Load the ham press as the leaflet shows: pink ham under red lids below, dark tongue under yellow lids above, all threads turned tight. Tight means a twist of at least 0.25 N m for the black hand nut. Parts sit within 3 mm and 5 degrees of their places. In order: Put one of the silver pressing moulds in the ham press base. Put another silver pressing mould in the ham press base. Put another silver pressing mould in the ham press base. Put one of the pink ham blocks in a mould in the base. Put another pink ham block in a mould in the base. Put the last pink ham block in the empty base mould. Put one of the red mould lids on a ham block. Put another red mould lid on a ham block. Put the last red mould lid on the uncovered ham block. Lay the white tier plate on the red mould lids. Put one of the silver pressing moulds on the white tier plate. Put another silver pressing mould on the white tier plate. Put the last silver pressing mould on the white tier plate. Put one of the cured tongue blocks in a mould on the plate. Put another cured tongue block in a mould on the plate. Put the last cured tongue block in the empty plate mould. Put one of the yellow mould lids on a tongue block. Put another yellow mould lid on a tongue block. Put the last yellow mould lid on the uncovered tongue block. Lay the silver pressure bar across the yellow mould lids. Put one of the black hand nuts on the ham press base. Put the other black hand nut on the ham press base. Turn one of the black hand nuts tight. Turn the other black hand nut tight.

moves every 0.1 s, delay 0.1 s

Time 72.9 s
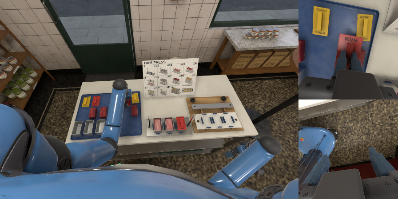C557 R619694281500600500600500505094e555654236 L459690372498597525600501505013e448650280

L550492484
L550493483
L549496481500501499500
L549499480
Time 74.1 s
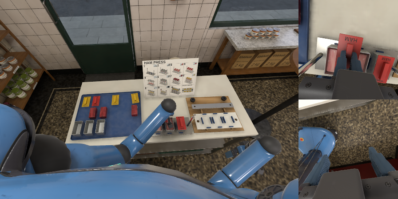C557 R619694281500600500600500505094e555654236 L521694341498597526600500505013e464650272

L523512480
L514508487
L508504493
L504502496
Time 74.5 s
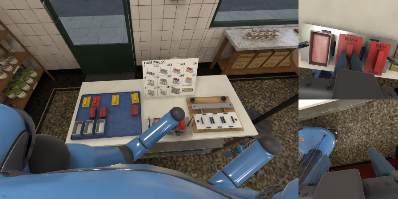C557 R619694281500600500600500505094e555654236 L530699333499597525600500505013e467649271

hold
hold
hold
L500504500501500500500
L500508500
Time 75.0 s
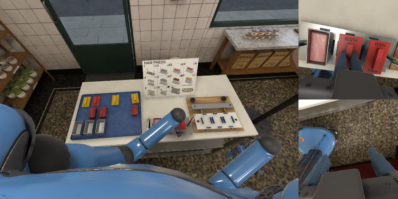C557 R619694281500600500600500505094e555654236 L531699333499597525600500505013e468649270

L500508499
L500507500
L500504500
hold
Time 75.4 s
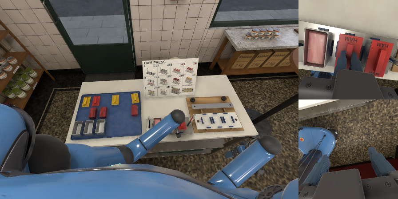C557 R619694281500600500600500505094e555654236 L531702333499597526600500504013e467650270

hold
L500500500500500500517
hold
hold
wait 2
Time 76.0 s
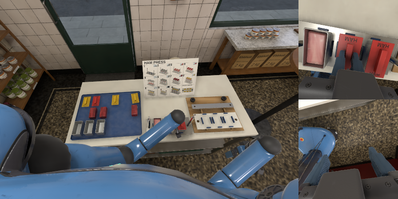C557 R619694281500600500600500505094e555654236 L531703333499597526600500504026e468649270

hold
L499494500
L499483500
L494475502
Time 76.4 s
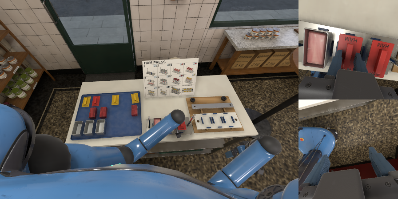C557 R619694281500600500600500505094e555654236 L531703333499597526600500504030e467650270

L485472507
L473475513
L461481519499500501500
L454488523
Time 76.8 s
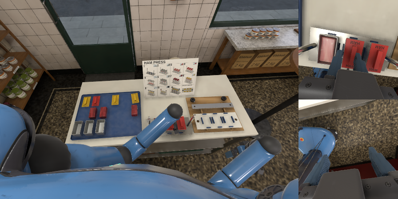C557 R619694281500600500600500505094e555654236 L524690336499597526600500504030e465650270

L451494524499500501500
L451499523
L452502523
L451504523499499501500
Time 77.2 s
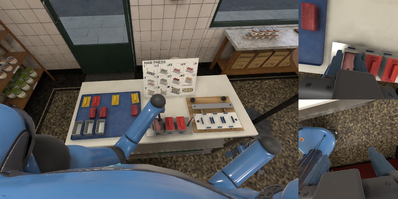C557 R619694281500600500600500505094e555654236 L503687346499597524600500504030e458651270

L451505523
L452506523
L451507522500500500500
L451508522
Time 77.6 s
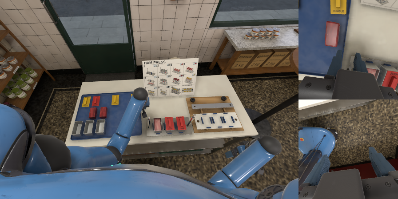C557 R619694281500600500600500505094e555654236 L484689355498597523600501505030e453652271

L451509522
L451509521500500500500
L451509520
L451509519
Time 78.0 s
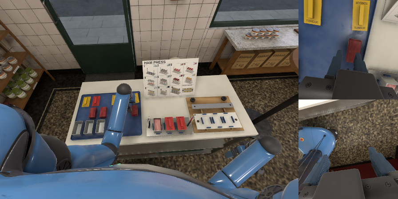C557 R619694281500600500600500505094e555654236 L462693365499597523600500505030e449651275

L451509519501499500500
L450510517
L449510515
L449511513502500501500
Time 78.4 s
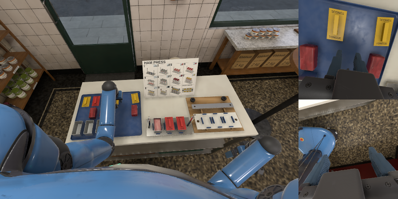C557 R619694281500600500600500505094e555654236 L437698374500597523600499505030e443649282

L448511510502499501500
L448511510
L448512511501499500500
L450513511
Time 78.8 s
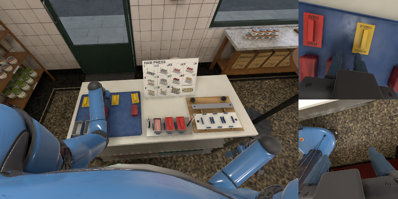C557 R619694281500600500600500505094e555654236 L414703380499597525600499506030e436646288

L452514511501499501500
L460512509
L472509506
L485505504
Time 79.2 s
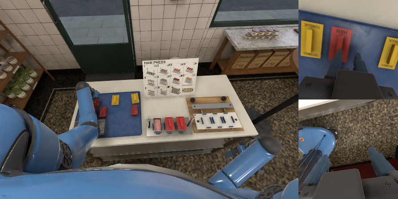C557 R619694281500600500600500505094e555654236 L393709384499597526600499507030e426640297

L495501501
hold
hold
hold
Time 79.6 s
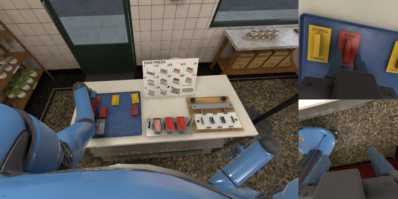C557 R619694281500600500600500505094e555654236 L389710385498597526600500507030e424638299

L499506503
L498512506
L498513505
L499512503
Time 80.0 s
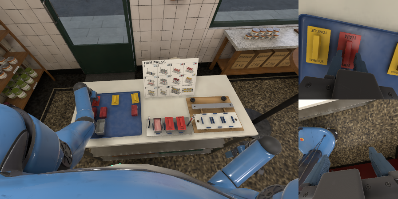C557 R619694281500600500600500505094e555654236 L388712386498597526600500507030e423637302

L500506502
L501501500
hold
L500500499500500500476
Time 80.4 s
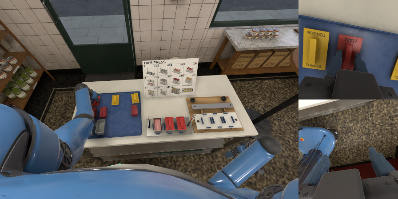C557 R619694281500600500600500505094e555654236 L388716387498597526600500507030e422635303

L500500500
hold
hold
hold
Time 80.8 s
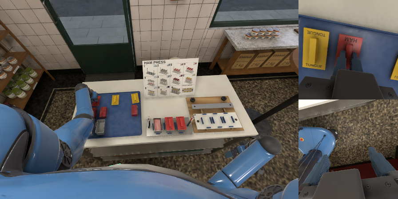C557 R619694281500600500600500505094e555654236 L388716387498597526600500507014e422635304

hold
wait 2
L501490500
L504479499
L516473498501500500500
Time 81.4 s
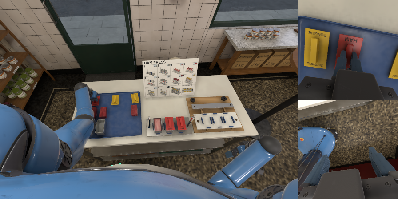C557 R619694281500600500600500505094e555654236 L389713387498597526600500507013e422636303

L529470497502500501500
L540473495502500501500
L547478494502500500500
L550484493
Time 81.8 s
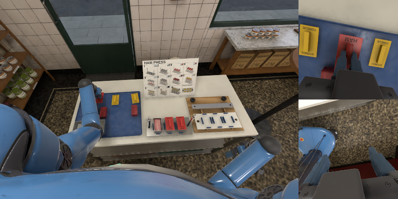C557 R619694281500600500600500505094e555654236 L403701386497596529600501507013e430642295

L551488491
L551490490499501499500
L551492489
L551494488498501499500
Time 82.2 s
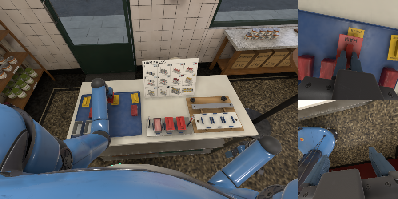C557 R619694281500600500600500505094e555654236 L425696382498596529600500507013e439647287

L552494488497501499500
L552495488497500499500
L552496487497500500500
L551497486496501500500
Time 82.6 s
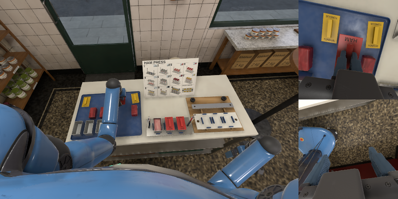C557 R619694281500600500600500505094e555654236 L446693377498597526600500506013e446649283

L551497486496501500500
L550496486497500501500
L550497485497500501500
L550497484498501501500
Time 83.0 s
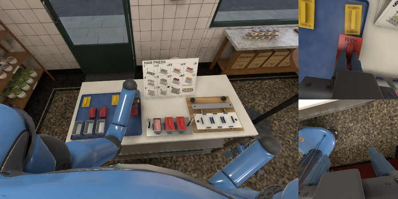C557 R619694281500600500600500505094e555654236 L471692370497598520600502506013e452649282

L550496482
L549496481
L547496480501500500500
L546497476502500500500
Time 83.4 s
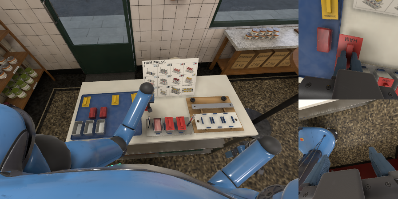C557 R619694281500600500600500505094e555654236 L493691361496598519600504505013e459649281

L544499472503501499500
L536504467503501498500
L526508463503500498500
L513513462503500498500
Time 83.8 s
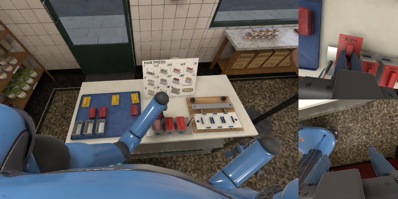C557 R619694281500600500600500505094e555654236 L511691348497597524600502504013e462649275

L502517463
L497514472
L496510483500500499500
L497506491
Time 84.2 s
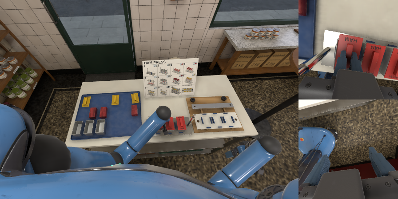C557 R619694281500600500600500505094e555654236 L513697334498597526600501504013e457652265

L498503495
L499501498
hold
hold
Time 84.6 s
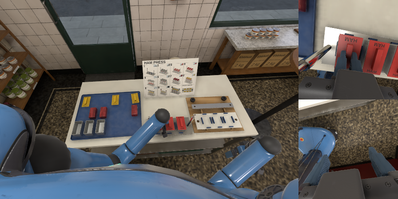C557 R619694281500600500600500505094e555654236 L512699332499597526600500505013e455653262

L498504498
L497508498
L498508499
L499507500
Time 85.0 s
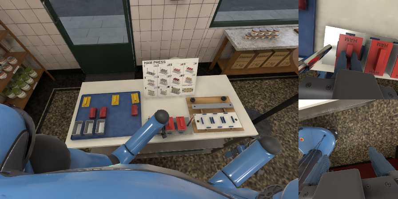C557 R619694281500600500600500505094e555654236 L511701332499597526600500505013e454653262

hold
L500501500
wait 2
L500500500500500500517
hold
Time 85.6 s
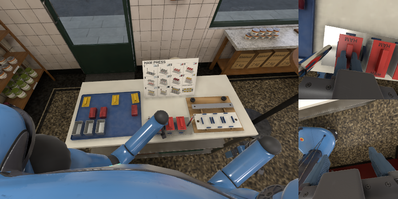C557 R619694281500600500600500505094e555654236 L511703332499597526600500505013e454653262

hold
hold
hold
hold
R499501505 L500494500
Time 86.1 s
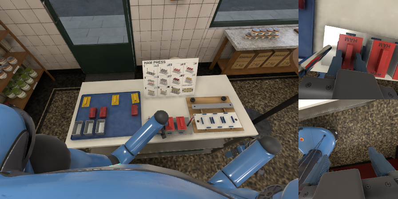C557 R619694281500600500600500505094e555654236 L511703332499597526600500505030e454653262

R498502514502500500500 L500484499
R496504526504500500500 L501475494498500499500
R495507537505500500500 L501468486497500498500
R494509544507500501460 L496467480496499497500
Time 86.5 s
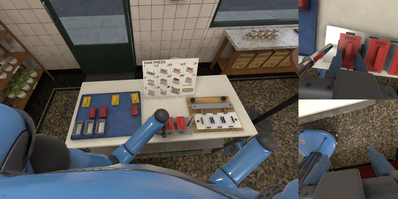C557 R618695285500600502600500505094e556653238 L511698331499597525600500505030e454653262

R493508547508500501460 L487474477496499496500
R492508549508500501460 L474483478496500497500
R492508550509500501500 L461490482494500499500
R492508549509500501460 L453498488492499501500
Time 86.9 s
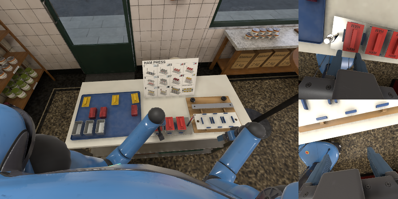C557 R615699308498599513600501505080e561653243 L505685321504598520600495505030e448654257

R493508549509500501500 L448504494492499503500
R494508547508500500500 L447508498492499503500
R495507541507500499500 L448511501493499503500
R496505532505500499500 L449513503494500502500
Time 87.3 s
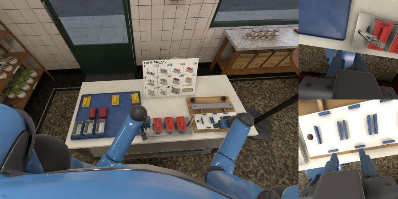C557 R612703330497597525600501505043e565651251 L483685318502600508600497507030e443653249

R497503521504500500500 L451514504495500502500
R499501512 L459512504497499501500
R499501506 L471508504
R500500503 L483505502499500501500
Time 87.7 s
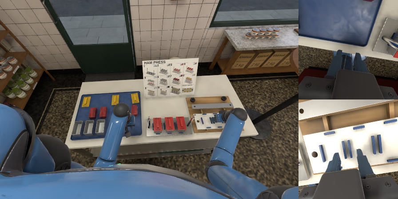C557 R610705340498595530600501505040e567650256 L463691320501600501600499507030e443653244

R500500501 L493503501
hold
L500500500
hold
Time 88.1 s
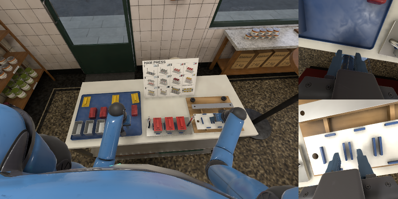C557 R610705341498595531600501505040e567649256 L458692320500600500600500507030e444653244

hold
R499507501
R498515502
R499517502
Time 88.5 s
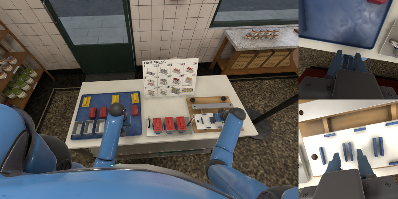C557 R610707341498595531600501505040e567649257 L458692320500600500600500507030e444653244

R500514503
R500507502
hold
hold
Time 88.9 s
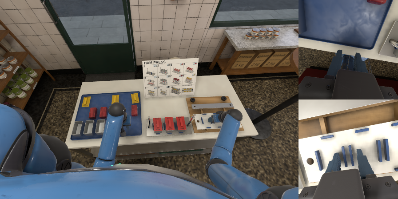C557 R610712342498595531600501505040e567649257 L458692320500600500600500507030e444653244

R499500500500501499471
hold
R500500500500500500500
hold
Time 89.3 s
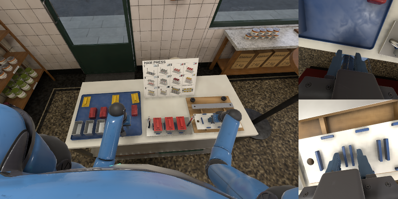C557 R610712342499595531600500504040e567649257 L458692320500600500600500507030e444653244

hold
hold
hold
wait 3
R500489500
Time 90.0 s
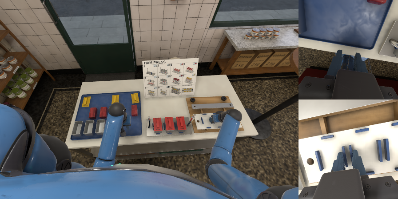C557 R610712342499595531600500505021e567649257 L458692320500600500600500507030e444653244

R500477500
R500463500
R498452499
R495447500
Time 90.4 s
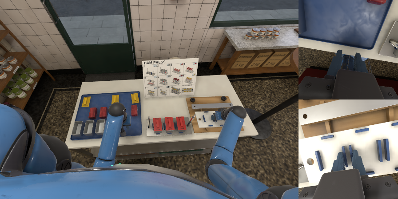C557 R609703342498595530600500504021e566649257 L458692320500600500600500507030e443653244

R493447500
R490447500
R485449500
R478453499501500499500
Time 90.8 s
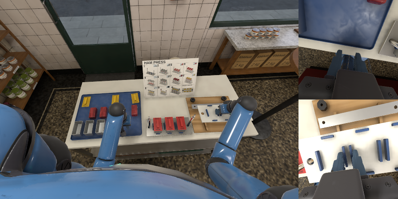C557 R605677342498595531600500504021e567649259 L458692320500600500600500507030e444653244

R470458498502499499500
R461467497502499500500
R454476497502500500500
R450483497503500499500
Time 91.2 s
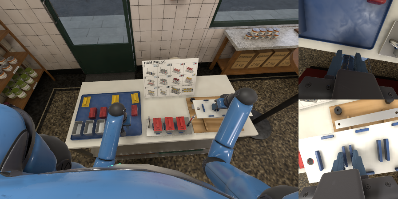C557 R593663341499595532600500505021e564649260 L458692320500600500600500507030e444653244

R448488497504499499500
R448491496504499500500
R448493495504500501500
R447494494503500501500
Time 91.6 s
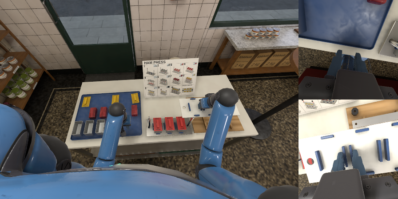C557 R568657339500593538600498504021e557651255 L458692320500600500600500507030e444653244

R447496494502499501500
R447498494
R447501493499500501500
R448507492497500501500
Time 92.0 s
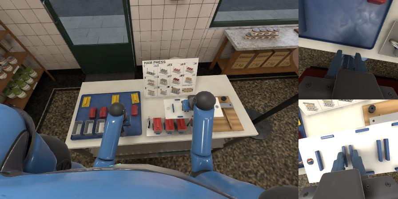C557 R545656336499592539600500504021e551652251 L458692320500600500600500507030e444653244

R451513492496499501500
R458520493495499500500
R467525494495499500500
R481522496497500500500
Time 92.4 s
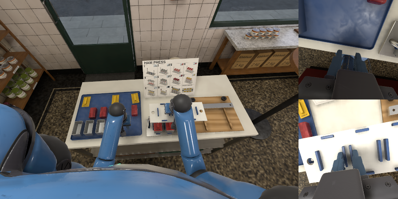C557 R527662333498594534600501504021e547652250 L458692320500600500600500507030e444653244

R492518498499500499500
R497515499
R499514499
R500513499500500500500
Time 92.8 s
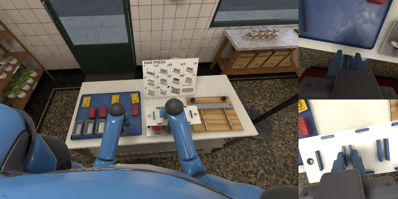C557 R521672332498595531600500504021e546652248 L458692320500600500600500507030e444653244

R501512500
R500508500
R500505500
hold
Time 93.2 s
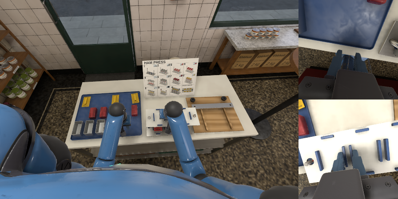C557 R521677332498595531600501504021e547653245 L458692320500600500600500507030e444653244

hold
hold
R500499499500500499500
hold
R499501499
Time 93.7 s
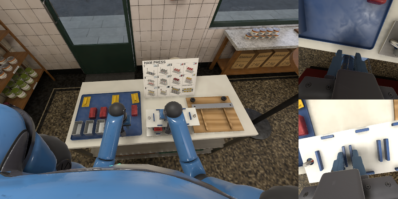C557 R521677332499595531600500504021e547653245 L458692320500600500600500507030e444653244

R499502498
R499503498
R500504499
R500504500
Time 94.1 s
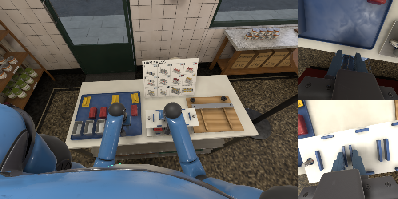C557 R521679332499595531600500504021e547653244 L458692320500600500600500507030e444653244

R500503500
R500502499
hold
hold
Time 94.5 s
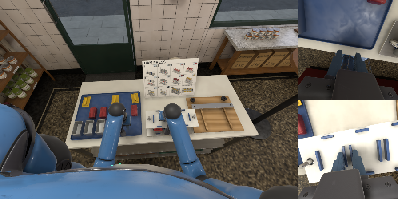C557 R521681332499595531600500504021e548653244 L458692320500600500600500507030e444653244

R500498500
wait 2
R500507500
R500516500
R500520499
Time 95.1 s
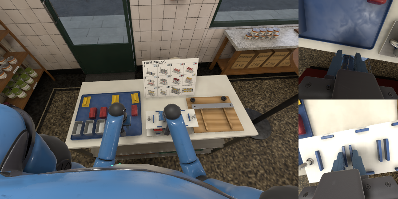C557 R521682332499595531600500504021e548653243 L458692320500600500600500507030e444653244

R500521499
R500521499
R501520499
R500516500
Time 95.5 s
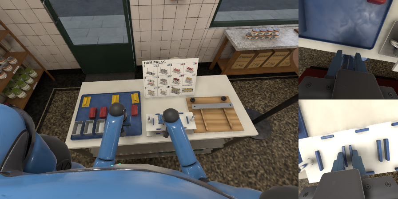C557 R521692332499595531600500504021e549653241 L458692320500600500600500507030e444653244

R500511500
R500504499
hold
hold
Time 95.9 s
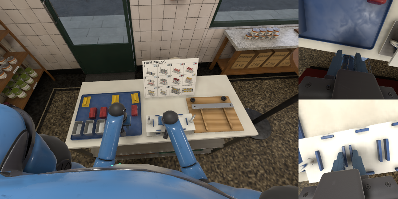C557 R521698332499595531600500504021e549653240 L458692320500600500600500507030e444653244

hold
R500500500500500500518
hold
hold
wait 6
